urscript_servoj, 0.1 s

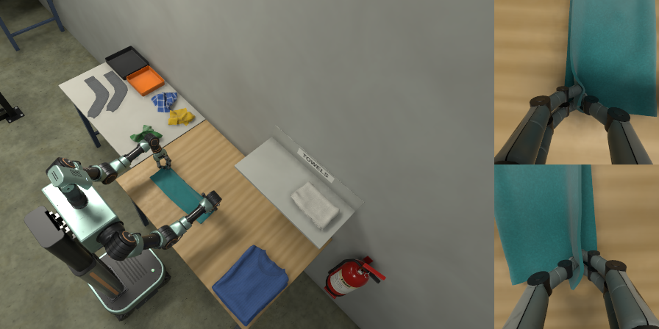R joints 31 2 68 12 -96 -2, 588 -210 25, 4 18 -98, 100 4 4, 0, tips 0 -4 146, 12 6 148, -12 6 147. L joints 27 5 71 27 -95 3, 574 189 27, 6 -38 -92, -100 -4 -5, 0, tips 0 8 146, 12 -1 146, -12 0 146. Torso joints 751. Base. Camera 58 -807 1944, 41 30 -86, 71 -69 10
servoj([0.5381, 0.0292, 1.1794, 0.2032, -1.6789, -0.0285]) # right
rq_move(255) # right
set_thumb([0.000, -0.004, 0.146]) # right
set_index([0.012, 0.006, 0.148]) # right
set_middle([-0.012, 0.006, 0.147]) # right
servoj([0.4684, 0.0885, 1.2449, 0.4711, -1.6532, 0.0476]) # left
rq_move(255) # left
set_thumb([0.000, 0.008, 0.146]) # left
set_index([0.012, -0.001, 0.146]) # left
set_middle([-0.012, 0.000, 0.146]) # left
set_torso([0.751])
set_base([0.000, 0.000, 0.0000])

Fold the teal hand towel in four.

servoj([0.5219, 0.0271, 1.2043, 0.1953, -1.6531, -0.0236]) # right
set_thumb([0.000, 0.000, 0.141]) # right
set_index([0.012, 0.002, 0.144]) # right
set_middle([-0.012, 0.003, 0.143]) # right
servoj([0.4674, 0.0883, 1.2457, 0.4673, -1.6324, 0.0293]) # left
set_thumb([0.000, 0.002, 0.141]) # left
set_index([0.012, -0.002, 0.144]) # left
set_middle([-0.012, -0.002, 0.143]) # left
set_base([0.000, 0.000, 0.0001])
